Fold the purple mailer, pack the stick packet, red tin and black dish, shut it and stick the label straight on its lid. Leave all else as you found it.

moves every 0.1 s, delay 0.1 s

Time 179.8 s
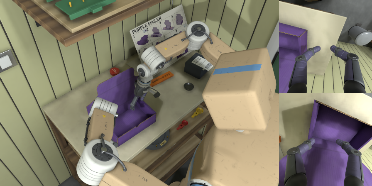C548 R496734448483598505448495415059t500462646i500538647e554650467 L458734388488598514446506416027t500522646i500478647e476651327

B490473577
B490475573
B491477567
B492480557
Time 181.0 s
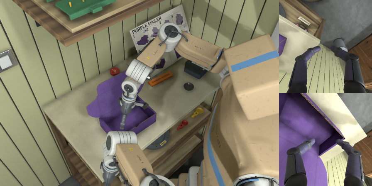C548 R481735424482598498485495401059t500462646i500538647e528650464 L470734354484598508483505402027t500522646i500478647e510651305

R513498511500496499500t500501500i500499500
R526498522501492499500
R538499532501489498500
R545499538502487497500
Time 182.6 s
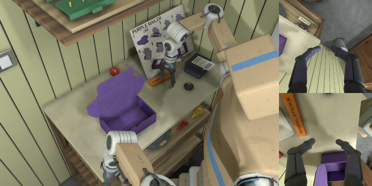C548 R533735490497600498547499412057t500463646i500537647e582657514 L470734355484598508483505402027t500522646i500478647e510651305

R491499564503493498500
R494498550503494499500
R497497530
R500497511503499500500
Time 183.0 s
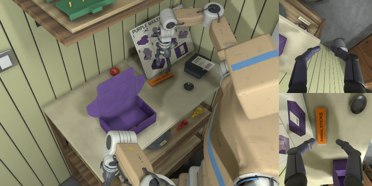C548 R530735516500600498557498418057t500463646i500537647e582655513 L470734355484598508483505402027t500522646i500478647e510651305

hold
hold
hold
hold
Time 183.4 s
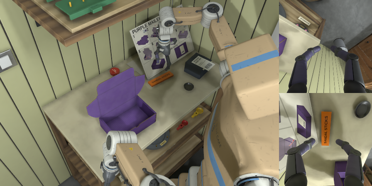C548 R529734519500600500557500418057t500463646i500537647e581655513 L470734355484598508483505402027t500522646i500478647e510651305

R501498499
R501497498
hold
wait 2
R501510498
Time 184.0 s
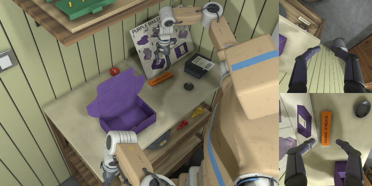C548 R529734519500600500557500418057t500463646i500537647e581655513 L470734355484598508483505402027t500522646i500478647e510651305

R501522497
R501530497e496516503
R501532497e495519503
R502530498e495517502
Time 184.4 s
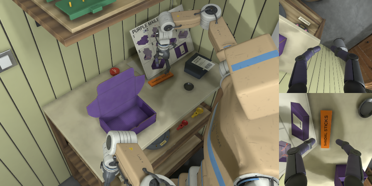C548 R529742518500600500557500418057t500463646i500537647e580659514 L470734355484598508483505402027t500522646i500478647e510651305

R502525499e495514501
R501519499e496513501
R501516499e495512500
R501513499
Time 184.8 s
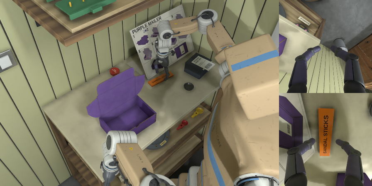C548 R529754518500600500557500418057t500463646i500537647e579665515 L470734355484598508483505402027t500522646i500478647e510651305

R501510499
R501504499
hold
Ri500499500
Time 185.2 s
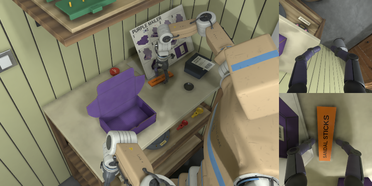C548 R529759518500600500557500418057t500463646i500537647e578667515 L470734355484598508483505402027t500522646i500478647e510651305

hold
Rt500505500i500495500
hold
R501499499t500505500
Rt500506500i500495500
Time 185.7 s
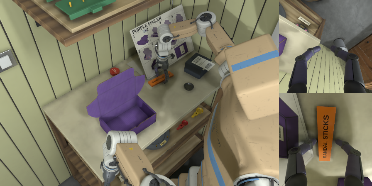C548 R529759518500600500557500418051t500467646i500535647e578667515 L470734355484598508483505402027t500522646i500478647e510651305

Rt500506500i500495500
Rt500506500i500495500
Rt500506500i500495500
Rt500506500i500495500
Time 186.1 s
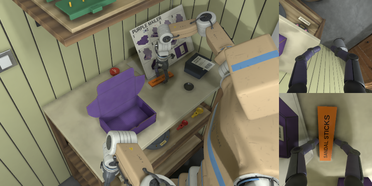C548 R529759518500600500557500418042t500474646i500533647e578667515 L470734355484598508483505402027t500522646i500478647e510651305

Rt500506500i500495500
Rt500502500i500498500
Rt500507498i500490498
Rt500513495i500481495
R502498499t500517493i500473492
R501492499i500474492
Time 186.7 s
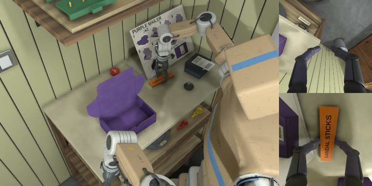C548 R529759518500600500557500418034t500479646i500530646e578667515 L470734355484598508483505402027t500522646i500478647e510651305

R501485499t500516494i500474492
R501478498
R501473498
R501466499
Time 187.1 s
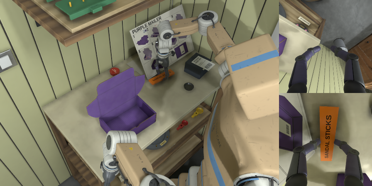C548 R529753518499600500557500418034t500480646i500530646e580666515 L470734355484598508483505402027t500522646i500478647e510651305

R501461499e498482497
R501460498e498473495
R501465498e496470493
R501477499e496478494
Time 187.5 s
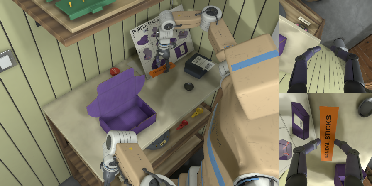C548 R529738518499600500557501418034t500480646i500530646e581660514 L470734355484598508483505402027t500522646i500478647e510651305

hold
R502498499
hold
R502498495
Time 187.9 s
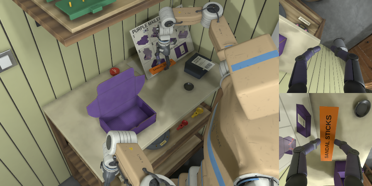C548 R529734518500600500557500418034t500480646i500530646e581655513 L470734355484598508483505402027t500522646i500478647e510651305

R504499479
R508499460501499501500
R515497443502499501500
R518496433502499501500e499489497
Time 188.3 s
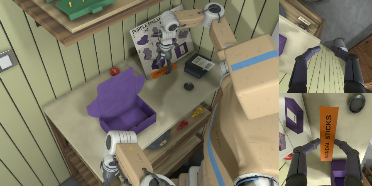C548 R531734507499600502558502419034t500480646i500530646e583656514 L470734355484598508483505402027t500522646i500478647e510651305

R515497429501499502500e486481491
R508498433501499502500e472474485
R496498442501499501500e460471478
R482499453501499501500e454474472
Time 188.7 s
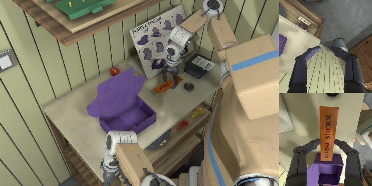C548 R535734480496600506559507420033t500480646i500530646e578648510 L470734355484598508483505402027t500522646i500478647e510651305

R466499459502499502500e448485468
R453498458503499503500e443490461
R445498455503498504500e443493451
R441498454503498504500
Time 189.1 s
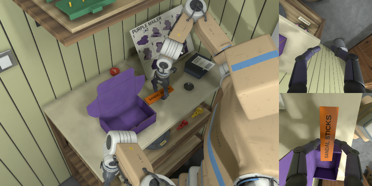C548 R520734463493599511560513421033t500480646i500530646e556640496 L470734355484598508483505402027t500522646i500478647e510651305

R439498455504498505500
R441498458504498505500
R450498465503498504500
R460498474503498504500
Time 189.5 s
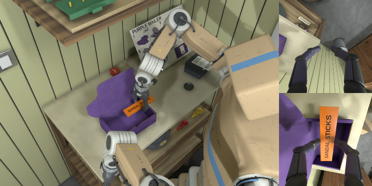C548 R495733445488598517561520423033t500480646i500530646e537639472 L470734355484598508483505402027t500522646i500478647e510651305

R474501486
R486506496
R494518503
R496529504e491519498
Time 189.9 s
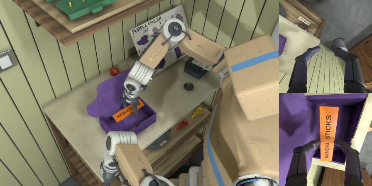C548 R485736441486597519561524425033t500480646i500530646e531642461 L470734354484598508483505402027t500522646i500478647e510651305

R497535504e490522496
R498535503e490527499
R499527503e492528504
R500520502
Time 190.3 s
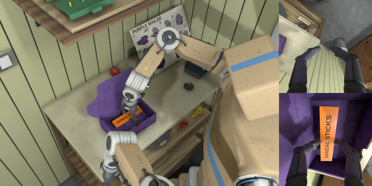C548 R483750442485597519562524425033t500480646i500530646e527651460 L470734354484598508483505402027t500522646i500478647e510651305

R501514502
R501510501
R501504500
hold
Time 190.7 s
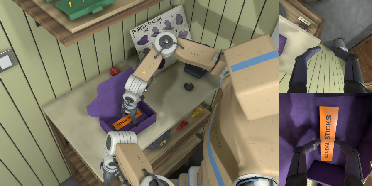C548 R483756443485597519561524425033t500480646i500530646e526657462 L470734355484598508483505402027t500522646i500478647e510651305

hold
Rt500512496i500480494
R501499500t500504499i500493499
Rt500499500i500501500
Rt500497500i500503500
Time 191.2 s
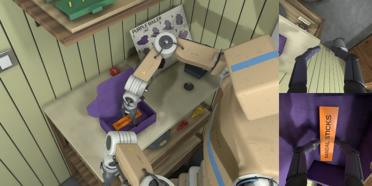C548 R483757443485597518561524425035t500478646i500530647e526658461 L470734355484598508483505402027t500522646i500478647e510651305

Rt500496499i500505500
Rt500491499i500506500
Rt500491500i500507501
Rt500495500
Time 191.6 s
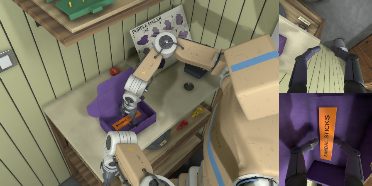C548 R483756443485597518561524425045t500471646i500532646e526658462 L470734355484598508483505402027t500522646i500478647e510651305

R502498499i500507501
R502492499
R502484498i500506500
R503475498i500499500
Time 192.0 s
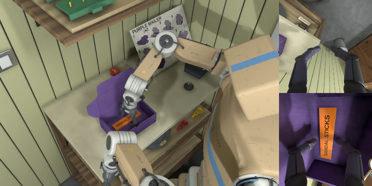C548 R483754443485597518561524425054t500468646i500538647e526657462 L470734355484598508483505402027t500522646i500478647e510651305

R504467498i500493500
R504463497
R504465497
R502477498i500497500
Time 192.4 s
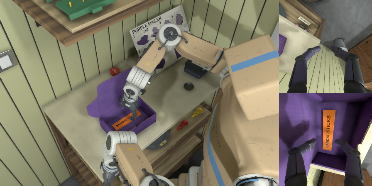C548 R484741442484597518561524425049t500468646i500533647e528649463 L470734355484598508483505402027t500522646i500478647e510651305

hold
hold
hold
hold
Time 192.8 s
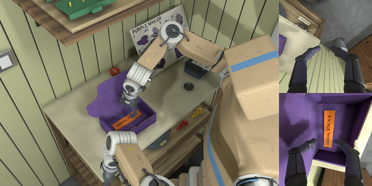C548 R484738442485597518561524425047t500468646i500531647e530646462 L470734355484598508483505402027t500522646i500478647e510651305

hold
R502499500
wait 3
R514487502t500488501i500512500
R527476507499501500500t500485501i500515500e514481516
R538480516496508499500t500488500
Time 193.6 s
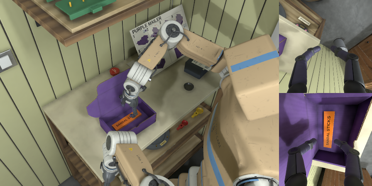C548 R486736442485597518561524425052t500465646i500534647e531645464 L470735355484598508483505402027t500522646i500478647e510651305

R545492525492516498500
R550498533487525497500
R553499537485530496500
R550499537487530498500
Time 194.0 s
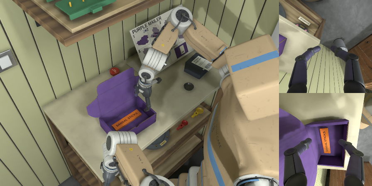C548 R503732451489599510544514412076t500453646i500546647e542642483 L470734354484598508483506402027t500522646i500478647e510651305

R543499536491527500500
R531501543494523501500e549516538
R518505552498520502500
R503508559500518504500
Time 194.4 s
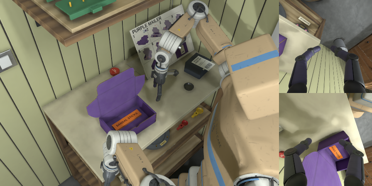C548 R520732468490600499507500400076t500453646i500546647e563649505 L470734355484598508483505402027t500522646i500478647e510651305

R493509562501517505500
R483509555503518506500
R474508545504520507500
R463507531505522510500
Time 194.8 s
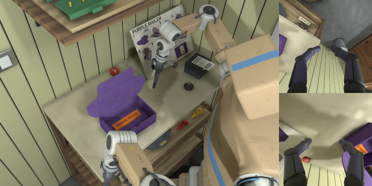C548 R518736493484599502481499402076t500453646i500546647e576658513 L470734355484598508483505402027t500522646i500478647e510651305

R454508523507525513500e474497491
R451507517508524514500e466499487
R450506517508522514500e465505486
R456507519508517512500
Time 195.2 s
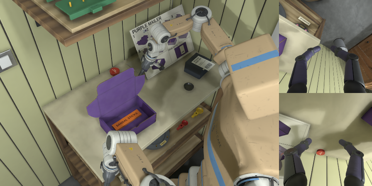C548 R499740504472594517450501413076t500453646i500546647e567658510 L470734355484598508483505402027t500522646i500478647e510651305

R460507523507512511500
R464506526507508509500
R468506526506506507500e479515489
R472506523506505506500
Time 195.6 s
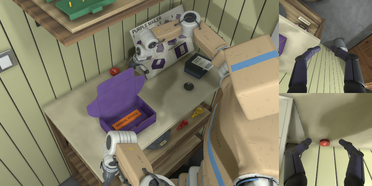C548 R482744515464588532434500425076t500453646i500546647e556661505 L470734355484598508483505402027t500522646i500478647e510651305

R478504519505504505500
R487500510503502504500
R496499502
hold
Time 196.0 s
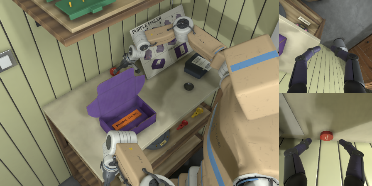C548 R472746523461583539430500429076t500453646i500546647e550666501 L470734355484598508483505402027t500522646i500478647e510651305

hold
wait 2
R501498498
R500497497
hold
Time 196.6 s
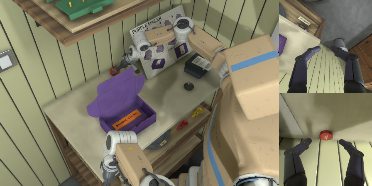C548 R472746523460583539430500429076t500453646i500546647e550666501 L470734355484598508483505402027t500522646i500478647e510651305

R501498498
hold
hold
R493504506499500499500
R484511513
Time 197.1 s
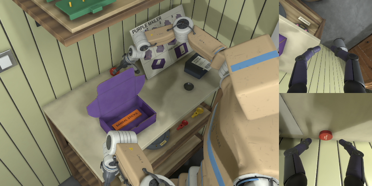C548 R471746523460583539430500428076t500453646i500546647e550666501 L470734355484598508483505402027t500522646i500478647e510651305

R481516516499500499500
R483517515499500499500
R488516511
R492514508500500500500
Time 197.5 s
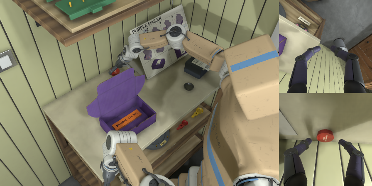C548 R464753529462585537430500429076t500453646i500546647e541672494 L470734355484598508483505402027t500522646i500478647e510651305

R496512506
R497510503
R500505501
R502501499
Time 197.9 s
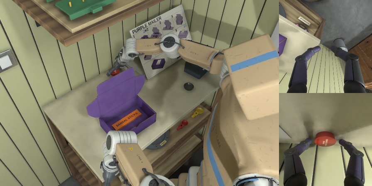C548 R461759532462585537430500429076t500453646i500546647e536680487 L470734355484598508483505402027t500522646i500478647e510651305

Ri500501500
Ri500501500
Rt500505500i500495500
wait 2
Rt500505500i500495500
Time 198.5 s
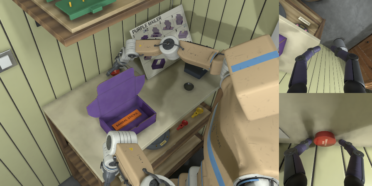C548 R460759532462585537430500428073t500455646i500545646e536681486 L470734355484598508483505402027t500522646i500478647e510651305

Rt500505500
Rt500505500i500495500
Rt500505500i500500501
Rt500505500
Rt500505500
Rt500505500
Rt500505500
Rt500505500
